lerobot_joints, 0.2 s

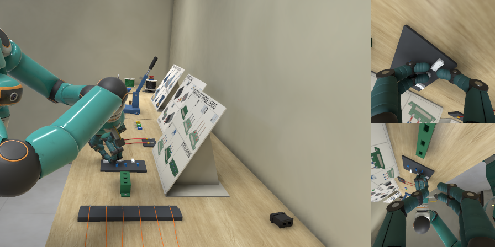R joints 56 46 -34 114 88 -71 -148, 414 -11 142, -5 72 -70, -87 -37 -32, 16, tips 0 -17 145, 12 16 146, -12 16 146. L joints 47 53 -44 123 42 -91 9, 438 193 11, 33 0 -95, -53 83 -18, 12, tips 0 15 130, 12 -14 130, -12 -14 130. Torso joints 451. Base. Camera 421 -1020 435, 21 95 -22, 98 -19 9
{"right_j1.pos": 56.2, "right_j2.pos": 45.9, "right_j3.pos": -34.3, "right_j4.pos": 114.5, "right_j5.pos": 88.1, "right_j6.pos": -71.4, "right_j7.pos": -147.8, "right_grip.pos": 13, "right_thumb_x.pos": 0.0, "right_thumb_y.pos": -17.0, "right_thumb_z.pos": 145.3, "right_index_x.pos": 11.5, "right_index_y.pos": 16.0, "right_index_z.pos": 146.3, "right_middle_x.pos": -11.5, "right_middle_y.pos": 16.0, "right_middle_z.pos": 146.3, "left_j1.pos": 47.1, "left_j2.pos": 53.0, "left_j3.pos": -43.7, "left_j4.pos": 123.4, "left_j5.pos": 42.2, "left_j6.pos": -91.2, "left_j7.pos": 9.0, "left_grip.pos": 10, "left_thumb_x.pos": 0.0, "left_thumb_y.pos": 15.0, "left_thumb_z.pos": 129.6, "left_index_x.pos": 11.5, "left_index_y.pos": -14.1, "left_index_z.pos": 130.3, "left_middle_x.pos": -11.5, "left_middle_y.pos": -14.1, "left_middle_z.pos": 130.3, "t1.pos": 451.1, "forward.pos": 0.0, "left.pos": 0.0, "turn_left.pos": 0.0}

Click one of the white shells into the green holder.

{"right_j1.pos": 56.3, "right_j2.pos": 45.8, "right_j3.pos": -34.3, "right_j4.pos": 114.3, "right_j5.pos": 88.2, "right_j6.pos": -71.4, "right_j7.pos": -147.9, "right_grip.pos": 13, "right_thumb_x.pos": 0.0, "right_thumb_y.pos": -16.7, "right_thumb_z.pos": 145.1, "right_index_x.pos": 11.5, "right_index_y.pos": 16.3, "right_index_z.pos": 146.4, "right_middle_x.pos": -11.5, "right_middle_y.pos": 16.3, "right_middle_z.pos": 146.4, "left_j1.pos": 46.7, "left_j2.pos": 52.8, "left_j3.pos": -44.1, "left_j4.pos": 122.9, "left_j5.pos": 41.6, "left_j6.pos": -90.6, "left_j7.pos": 8.8, "left_grip.pos": 9, "left_thumb_x.pos": 0.0, "left_thumb_y.pos": 14.8, "left_thumb_z.pos": 129.8, "left_index_x.pos": 11.5, "left_index_y.pos": -14.2, "left_index_z.pos": 130.2, "left_middle_x.pos": -11.5, "left_middle_y.pos": -14.2, "left_middle_z.pos": 130.2, "t1.pos": 451.1, "forward.pos": 0.0, "left.pos": 0.1, "turn_left.pos": 0.0}
